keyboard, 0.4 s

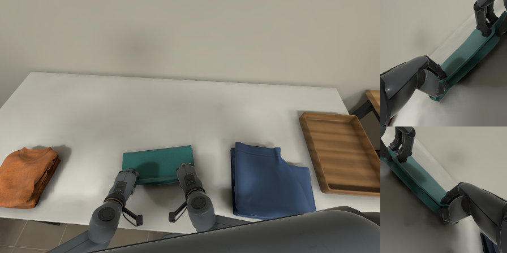R -24 725 246, -4 94 33, -31 -32 89, 2, tips 17 43 121, 25 61 125, 6 61 124, -13 56 121. L -217 724 224, -4 95 32, -9 31 -95, 2, tips 18 -42 121, 25 -61 124, 6 -61 124, -13 -55 121. Base. Head -9 56. Camera 1550, 0 83 56, 100 0 0

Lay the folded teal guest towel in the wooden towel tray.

R> r15 w2 x2 thumb 0 1 -1 index 0 -1 0 middle 0 -1 0 ring 0 -1 0 L> r15 w1 x2 ring 0 1 0
